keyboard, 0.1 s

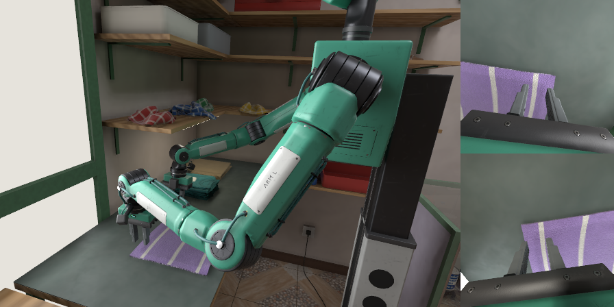R -200 507 963, -6 99 -9, 96 4 -29, 31. L -265 513 717, 0 99 11, -96 -3 27, 31. Base. Camera 1387, 1 28 96, 100 -5 0

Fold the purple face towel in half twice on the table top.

R> a2 f2 w1 L> a2 f2 w1
